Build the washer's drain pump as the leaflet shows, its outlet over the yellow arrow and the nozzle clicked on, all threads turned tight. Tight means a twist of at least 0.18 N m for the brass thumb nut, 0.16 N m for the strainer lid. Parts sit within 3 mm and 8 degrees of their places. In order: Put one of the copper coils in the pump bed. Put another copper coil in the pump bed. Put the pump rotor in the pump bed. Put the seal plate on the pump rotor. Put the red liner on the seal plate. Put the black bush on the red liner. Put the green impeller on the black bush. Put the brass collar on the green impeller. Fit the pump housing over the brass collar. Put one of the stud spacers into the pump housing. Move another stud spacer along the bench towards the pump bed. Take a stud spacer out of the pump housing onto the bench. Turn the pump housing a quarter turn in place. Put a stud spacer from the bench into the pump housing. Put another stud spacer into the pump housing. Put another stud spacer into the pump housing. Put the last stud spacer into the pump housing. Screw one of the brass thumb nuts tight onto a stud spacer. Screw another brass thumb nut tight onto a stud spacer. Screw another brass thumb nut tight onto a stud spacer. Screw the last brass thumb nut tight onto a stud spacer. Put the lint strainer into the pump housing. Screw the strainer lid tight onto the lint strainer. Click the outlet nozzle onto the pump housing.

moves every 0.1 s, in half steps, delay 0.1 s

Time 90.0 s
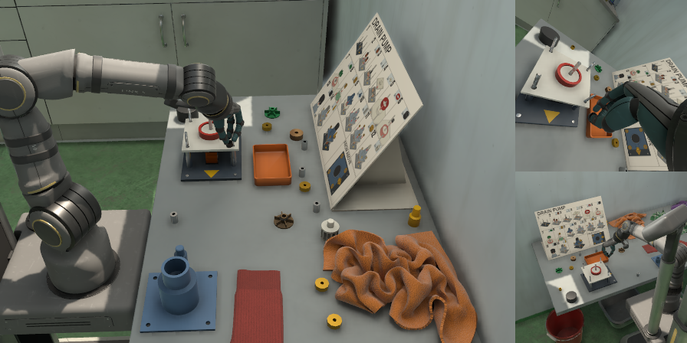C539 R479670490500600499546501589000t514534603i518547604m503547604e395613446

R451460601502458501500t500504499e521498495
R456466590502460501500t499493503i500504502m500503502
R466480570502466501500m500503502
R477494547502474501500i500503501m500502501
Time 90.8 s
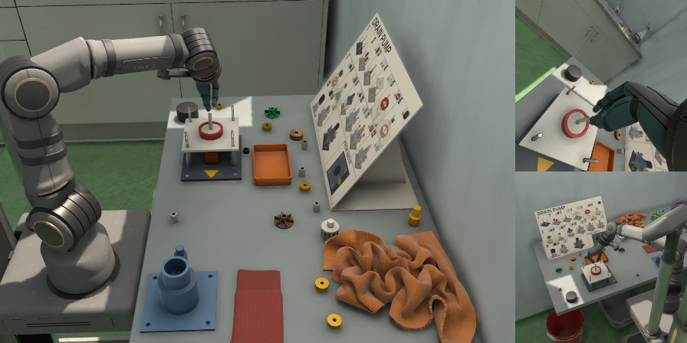C539 R469665512500600499514501599007t513529605i518549605m503549606e403612443

hold
R510496480500502500500m500501500
R520494461500504500500t500494500i500506500m500506500
R534502432500506500500t500490500i500511500m500511500
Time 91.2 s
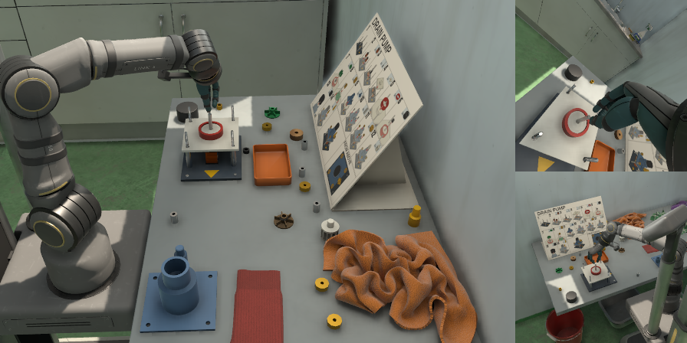C539 R469665511500600499515501599008t513529605i518549605m503549605e403612443

R545514408500506500500i500509500
R554526390500506500500
R558532381500506500500
R560534377500508500500
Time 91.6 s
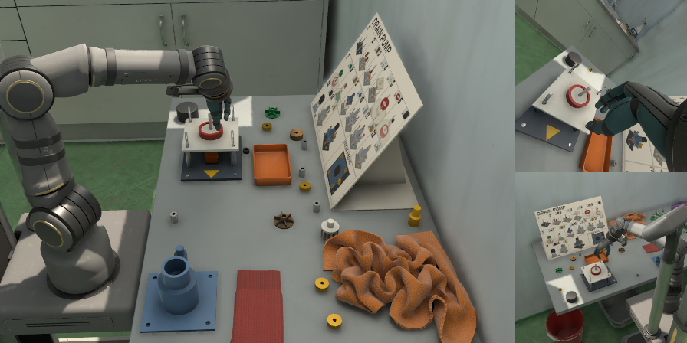C539 R477667495500600500518500598027t512520605i518559605m503560606e402612443

R560534375500508500500
R560534375500508500500
R560534375500508500500
R560534375500508500500
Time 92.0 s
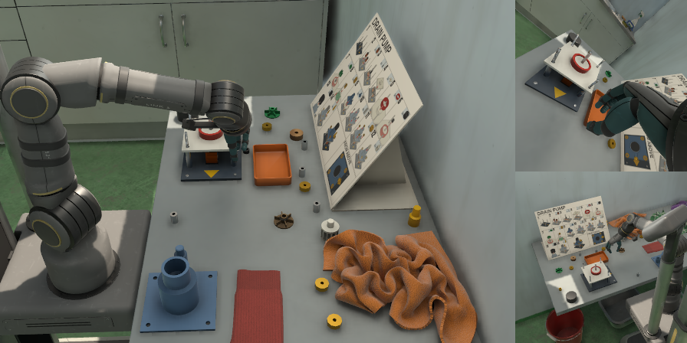C539 R487673475500600500522500597027t512520605i518559605m503560606e407612439

R560534375500508500500
R560534377500508500500
R559536379497508501500
R557536385498506499500
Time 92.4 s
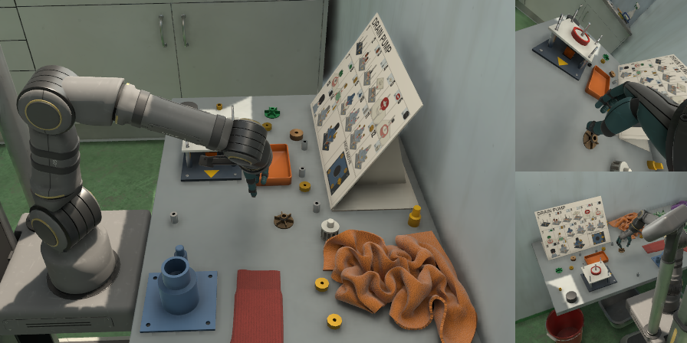C539 R497679454500600501527499596027t512520605i518559605m503560606e416612433

R552538396498506499500
R539536419
R527536444500504500500
R514528469
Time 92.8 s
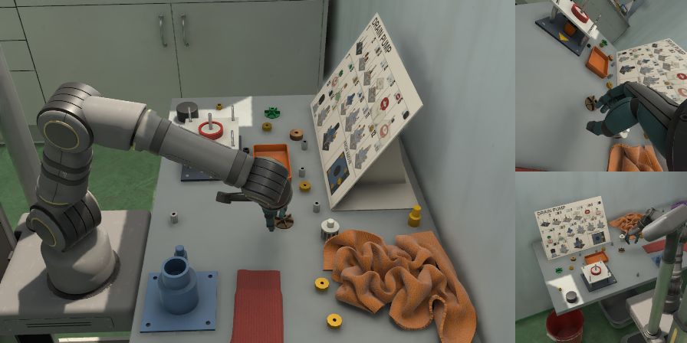C539 R505685437500600500530500596027t512520605i518559605m503560606e426616425

R508520486
R503512497e502502490
R500508500
hold
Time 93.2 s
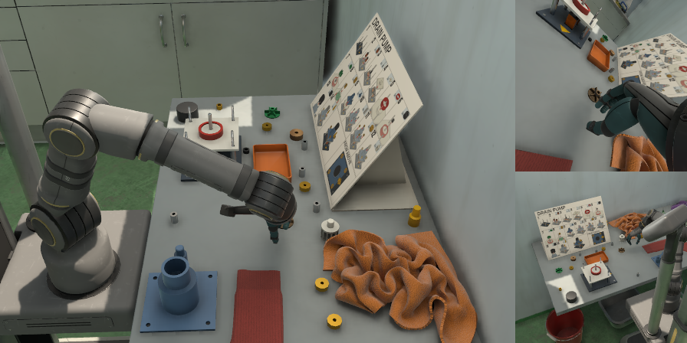C539 R506689435500600500530500595027t512520605i518559605m503560606e429617422

R500502500
hold
hold
R499492514500498504500t500501500i500498500m500498500
R496484533503496508500
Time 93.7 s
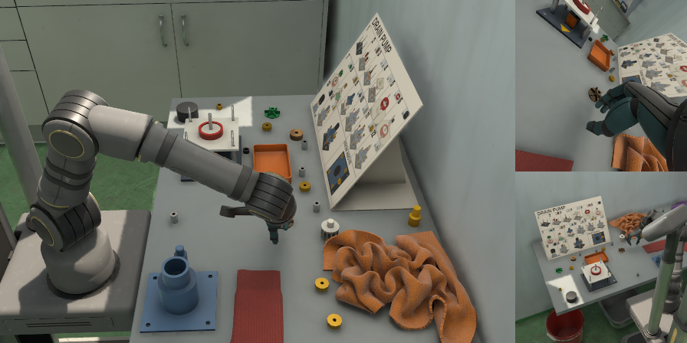C539 R506689435500600500530500595027t512520605i518559605m503560606e428617422

R488482562504494512500
R482486588504494512500t500501500
R478490610503492514500
R477494622503492514500
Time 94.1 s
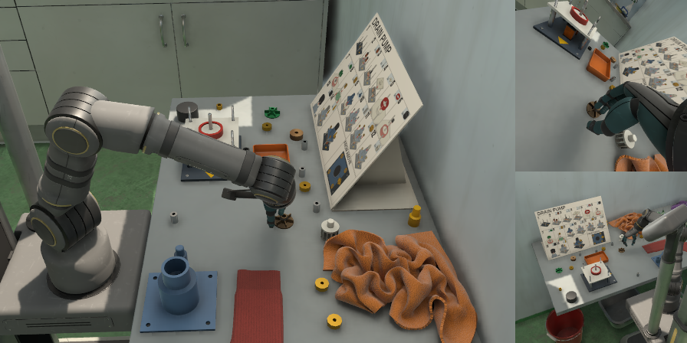C539 R504687446493600502527500596024t513521605i518557605m503558605e429617424

R478496627505490515500
R477496629504490517500
R475496628506492517500
R475496628504492517500
